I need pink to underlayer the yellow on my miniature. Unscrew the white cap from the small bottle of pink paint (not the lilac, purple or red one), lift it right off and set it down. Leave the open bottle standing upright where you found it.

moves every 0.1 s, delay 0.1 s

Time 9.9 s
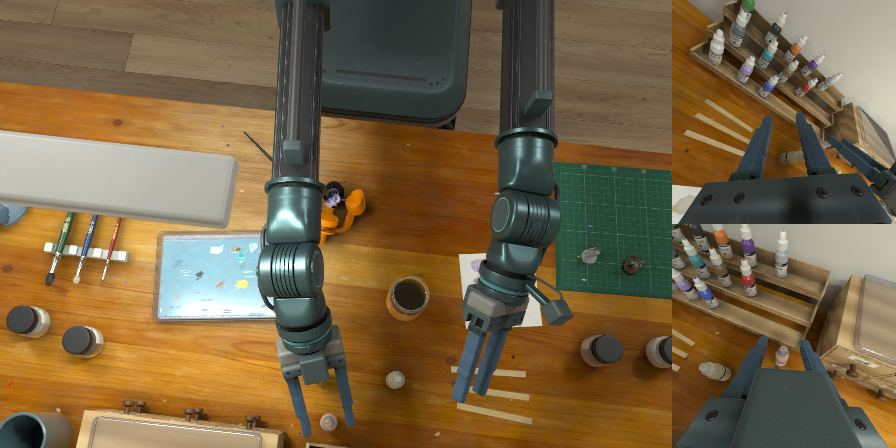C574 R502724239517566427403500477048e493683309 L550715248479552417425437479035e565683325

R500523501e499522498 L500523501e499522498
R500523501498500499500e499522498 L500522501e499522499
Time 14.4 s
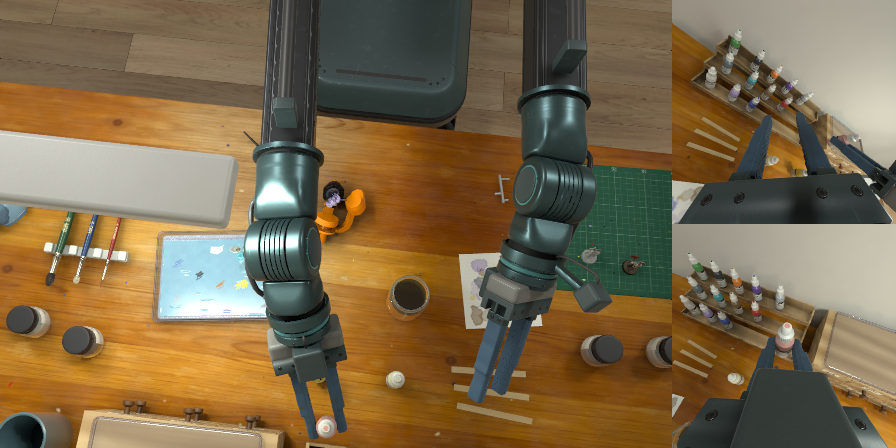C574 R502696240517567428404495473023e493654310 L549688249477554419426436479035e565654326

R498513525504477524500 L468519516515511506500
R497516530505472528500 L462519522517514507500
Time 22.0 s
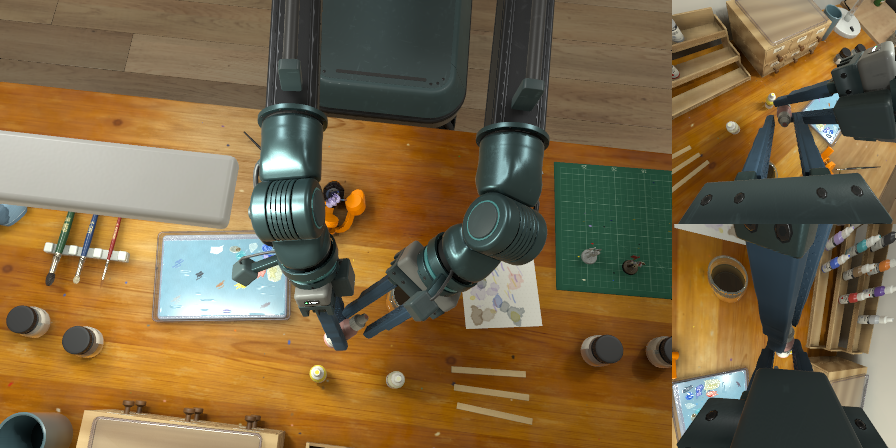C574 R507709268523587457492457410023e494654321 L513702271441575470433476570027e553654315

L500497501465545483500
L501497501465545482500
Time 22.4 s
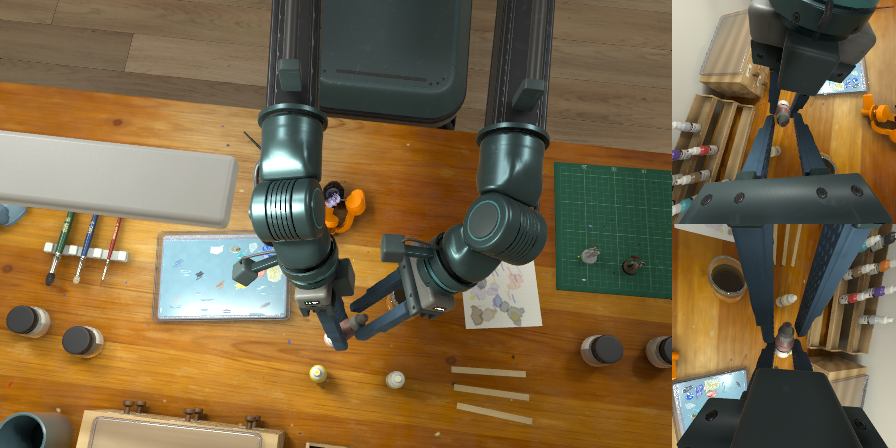C574 R507709268523587457492457410023e494654321 L513701271441575470493532595027e553654315

L500497501465545482500
L500498501465545482500
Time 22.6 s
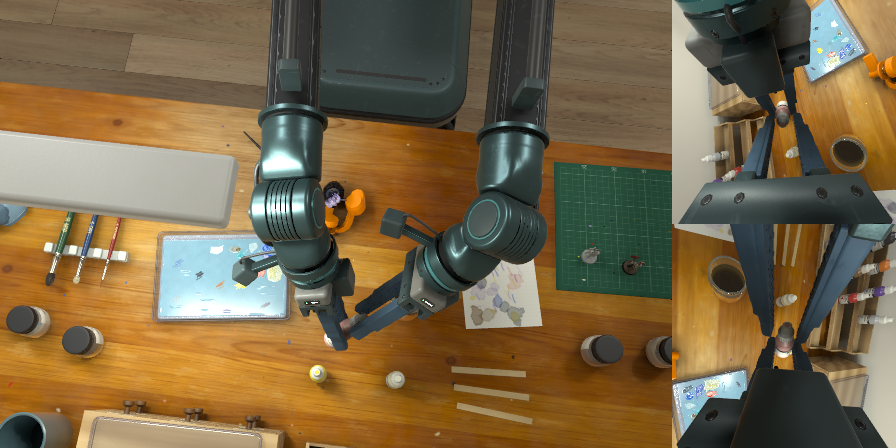C574 R507709268523587457492457410023e494654321 L513701271441575470528554580027e553654315

L500498501465545482500
L500497501465545482500
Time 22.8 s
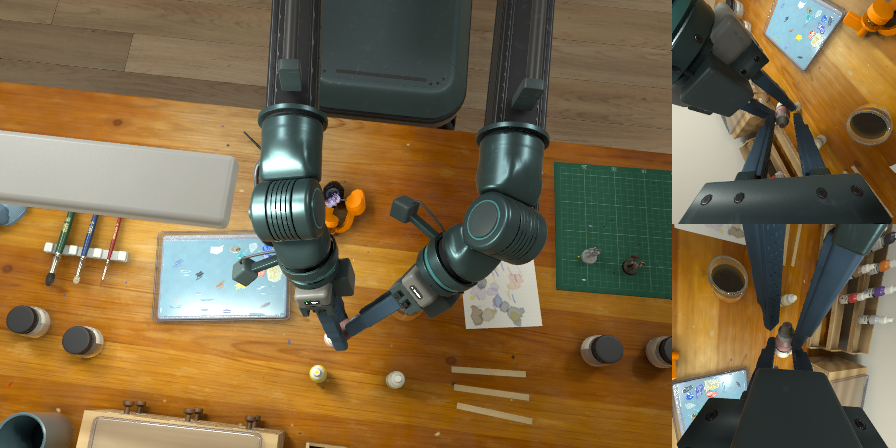C574 R507709268523587457492457410023e494654321 L513702271441575470558565550027e553654315

L500497501465545483500
L500497501465545483500
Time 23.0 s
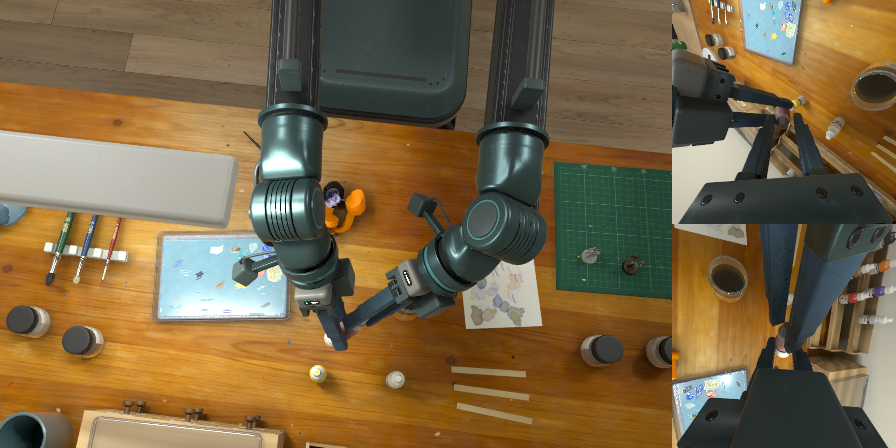C574 R507709268523587457492457410023e494654321 L513701271441575470576564510027e553654315

L500498501464545482500
L500498501464545482500
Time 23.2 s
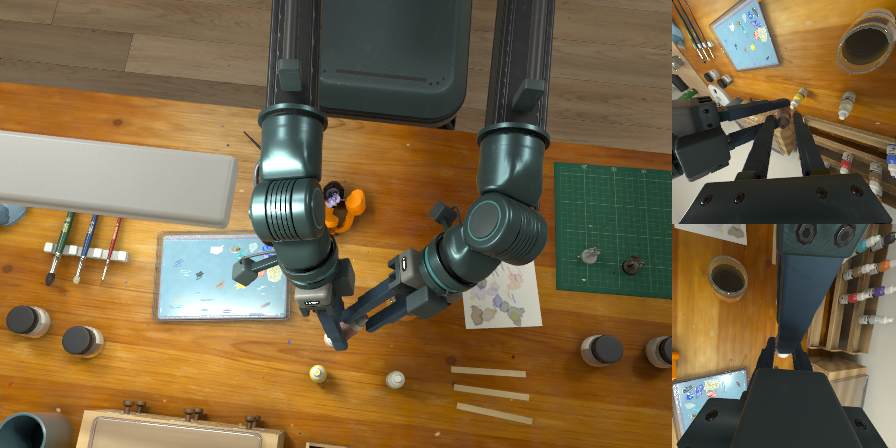C574 R507709268523587457492457410023e494654321 L513701271441575470579545458027e553654315

L500497501465544483500
L500497500465544483500
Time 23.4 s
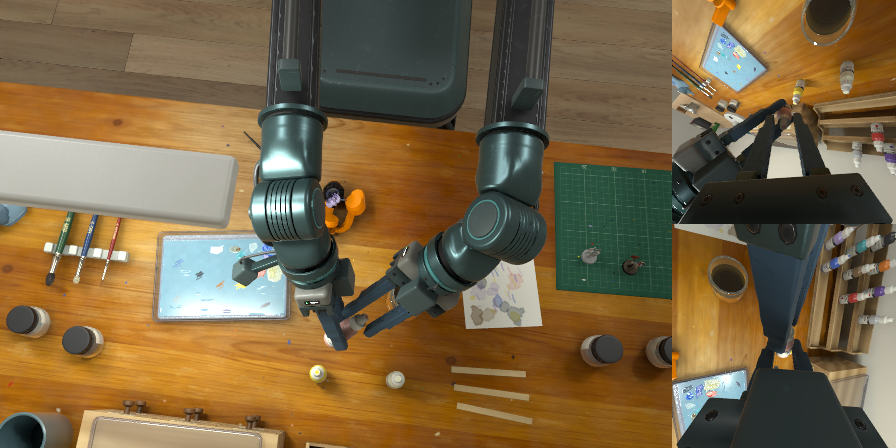C574 R507709268523587457492457410023e494654321 L513701271441575470564521426027e553654315

L500498501465545482500
L500498501464545482500
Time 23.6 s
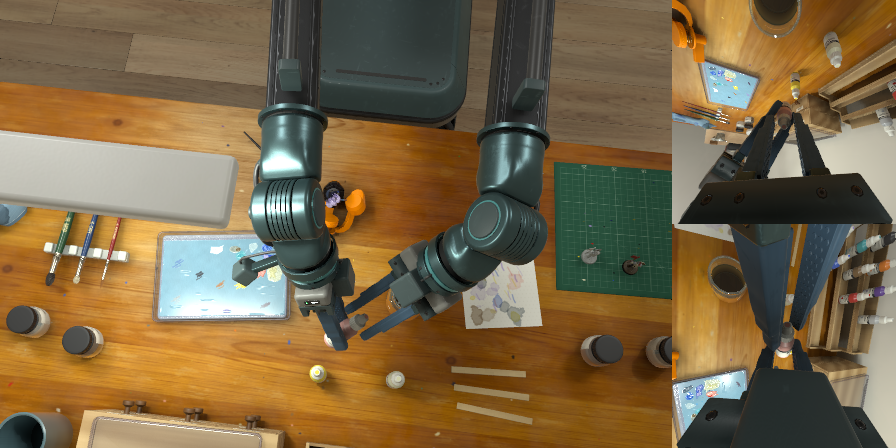C574 R507709268523587457492457410023e494654321 L513701271441575471537492407027e553654315

L500497501464545482500
L500497501467542484500
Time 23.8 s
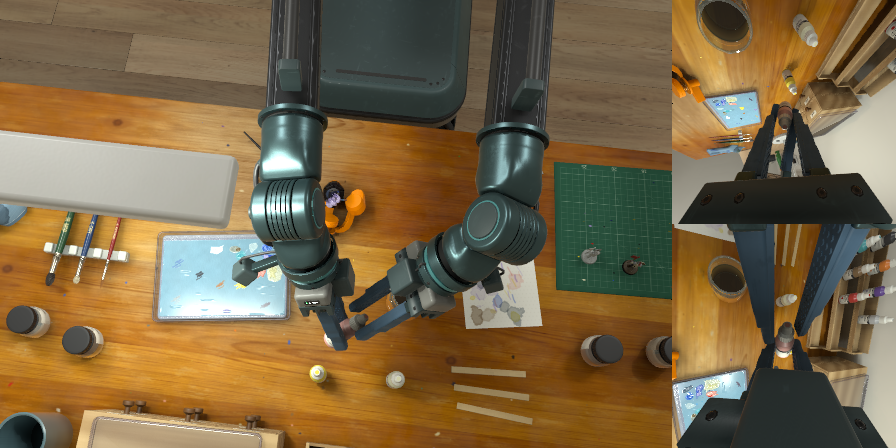C574 R507709268523587457492457410023e494654321 L513701271441575470503465406027e553654315

L500497501479527490500
hold
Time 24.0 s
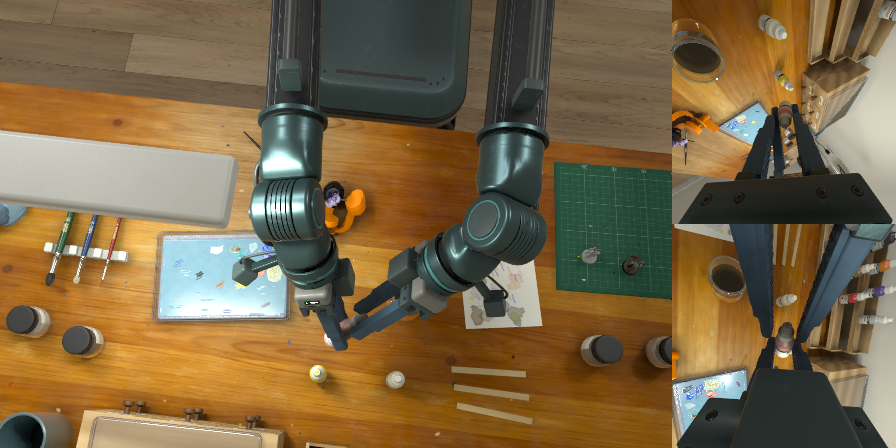C574 R507709268523587457492457410023e494654321 L513701271441575471481451415027e553654315

L501498501499501499500
hold
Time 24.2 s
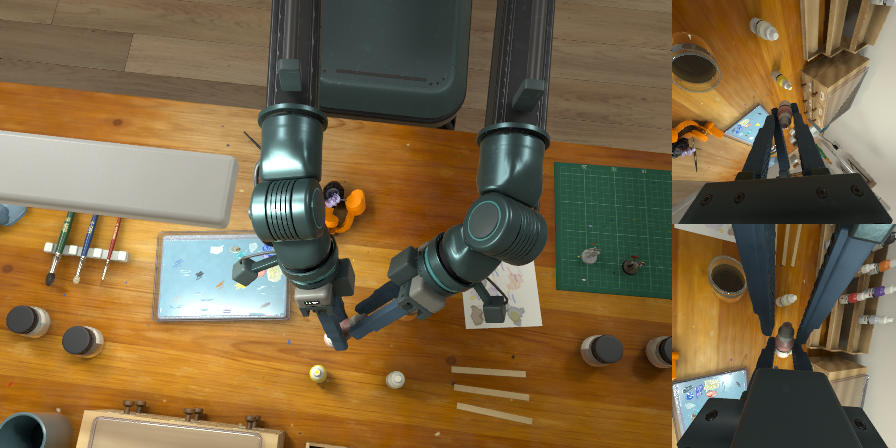C574 R507709268523587457492457410023e494654321 L513701271441575471477449417027e553654315

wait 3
L500497501500500500473
hold
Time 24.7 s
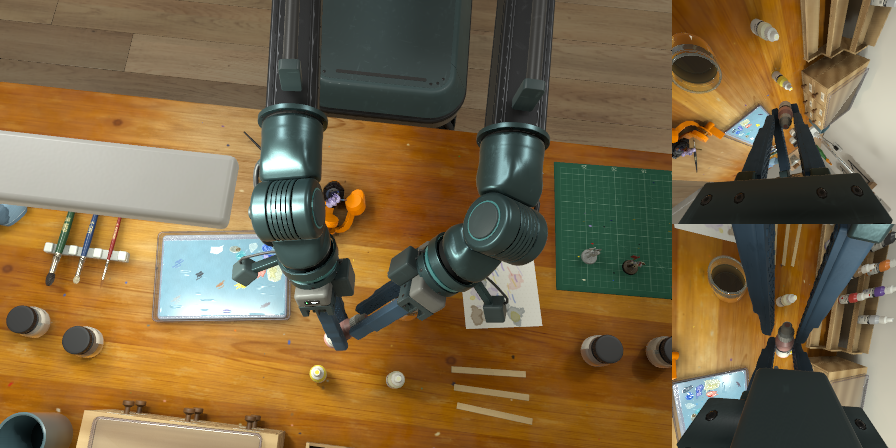C574 R507709268523587457492457410023e494654321 L513702271441575471477450417027e553654315

hold
hold
hold
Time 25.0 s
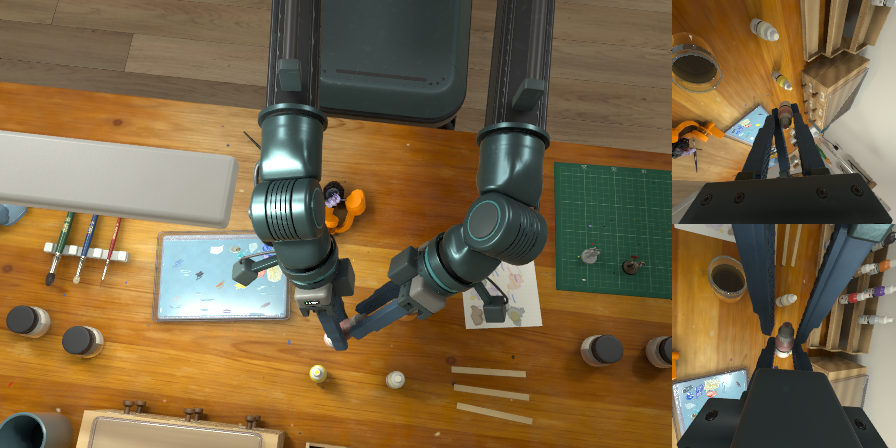C574 R507709268523587457492457410023e494654321 L513701271441575471477450417026e553654315

hold
L500498502508490504500
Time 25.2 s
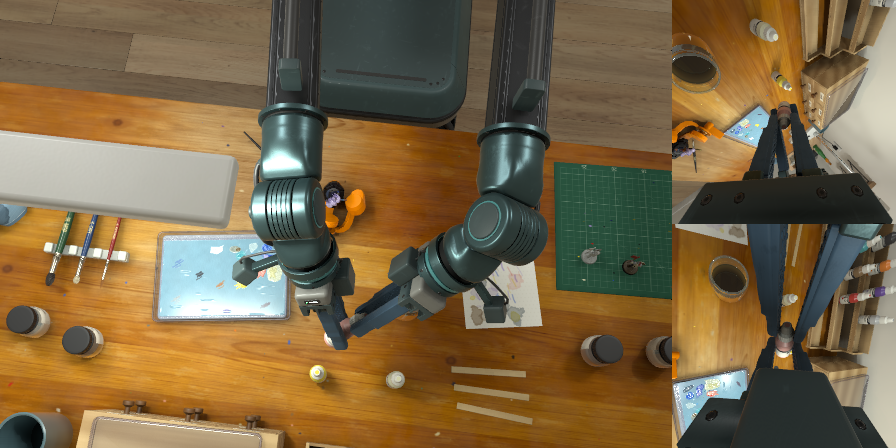C574 R507709269522587457492458410023e494654321 L513701271441575470477449417017e554654315

L500498502522473510500
L499498502531460515500
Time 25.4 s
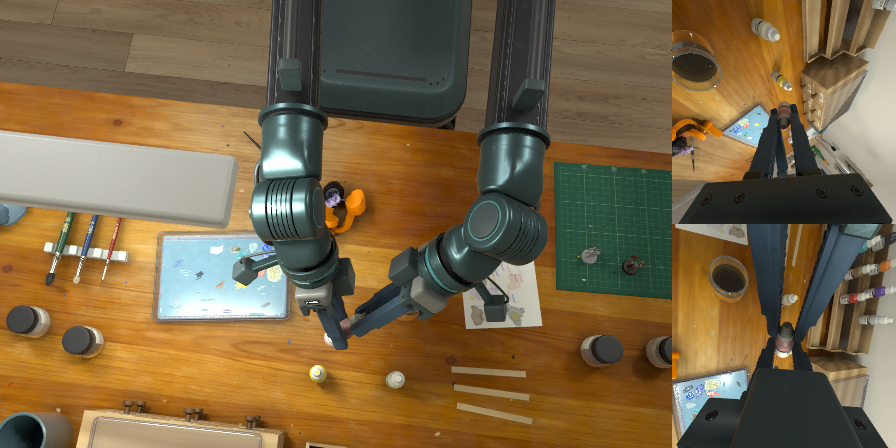C574 R507709269523587457492458410023e494654321 L513701271441575470483453414017e554654315

L499498502535456517500
L500497502536455518500
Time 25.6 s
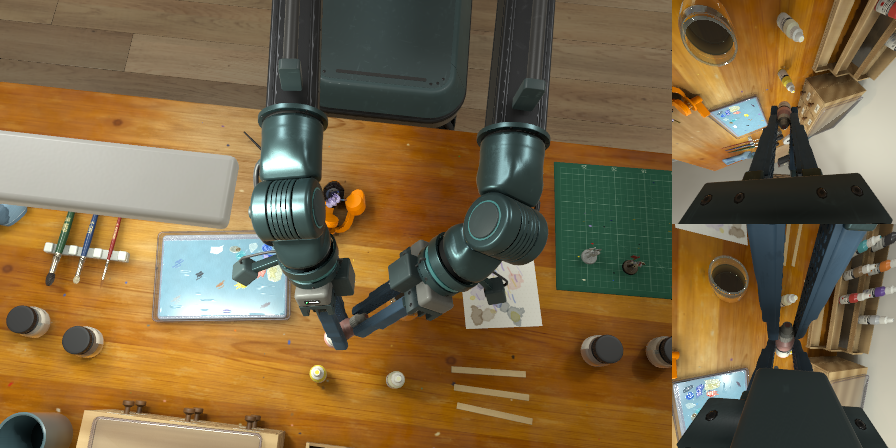C574 R507709268523587457492458410023e494654321 L513701271441575470523480405017e553654315

R500497500500501501500 L500498501536456518500
L500498501535456518500
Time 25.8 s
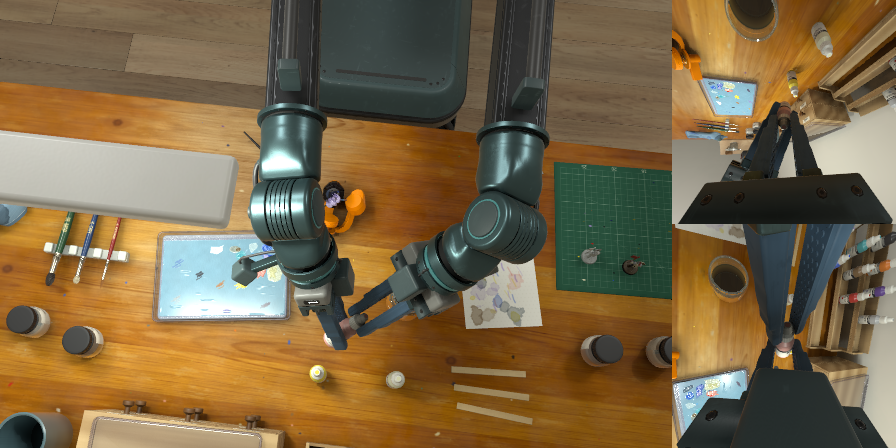C574 R507709268523587457492458410023e494654321 L513701271441575470547501412017e553654315

L500498501535456518500
L500498501536455518500
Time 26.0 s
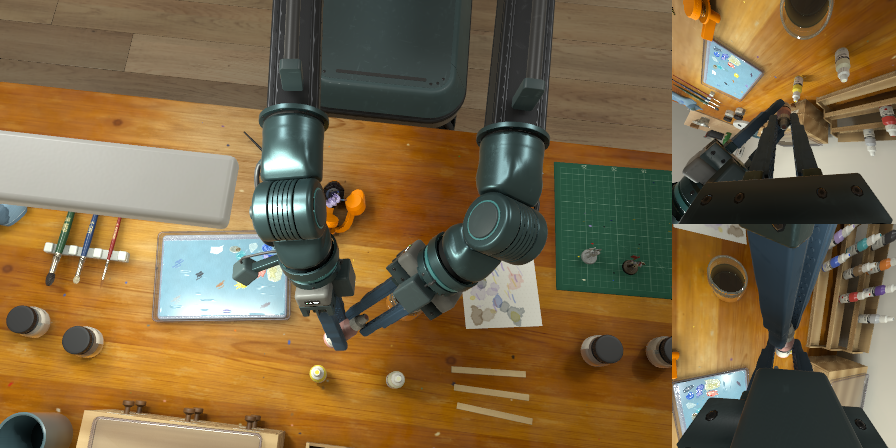C574 R507709268522587457491458410023e494654321 L513701271441575470570529435017e553654315

L500498501535456518500
L501498501535456517500
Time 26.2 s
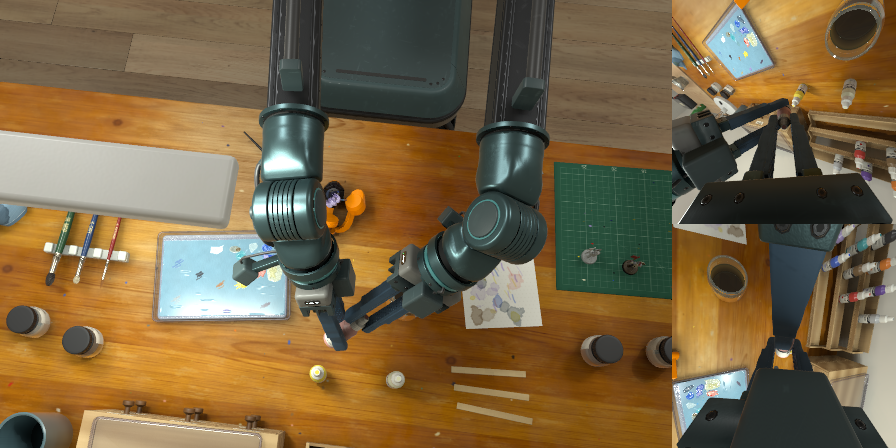C574 R507709268522588457491458410023e494654320 L513701271441575470580552472017e553654315

L501498501535456517500
L501498501536455518500
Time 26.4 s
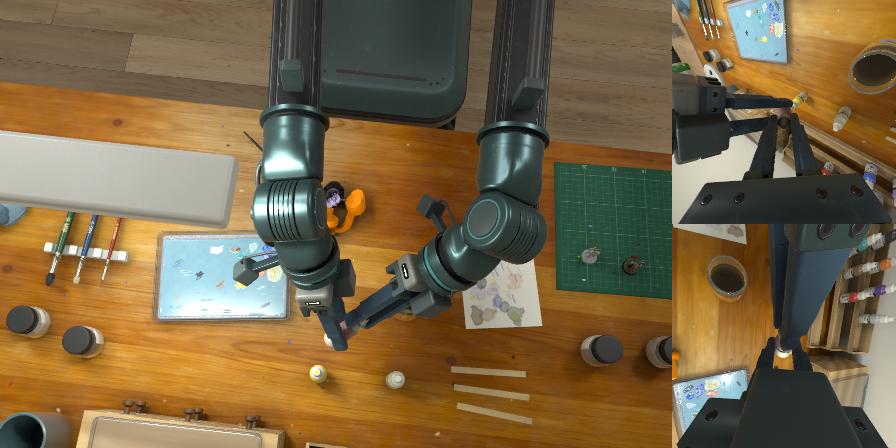C574 R507709268521588457492458410023e494654320 L513701271441575470572566523017e553654315

R499497501 L501498501536455517500
L501498501536455517500
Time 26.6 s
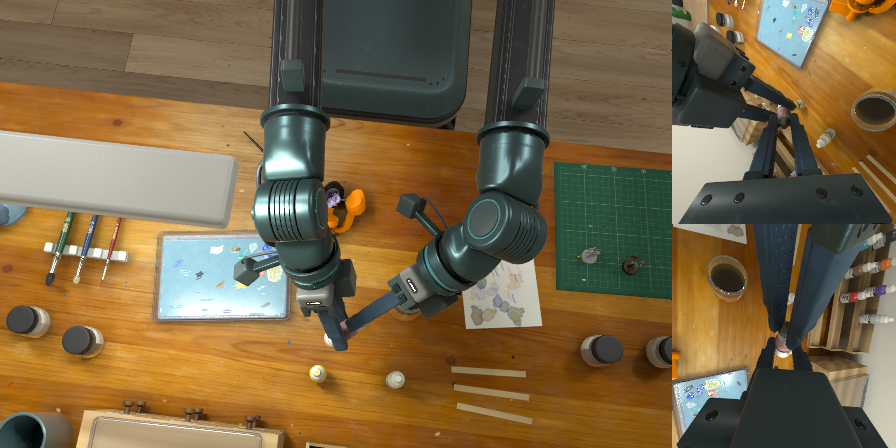C574 R507709268521588457492458410023e495654320 L513701271441575470549563560017e553654315

L501498501536455517500
L501499501536456517500
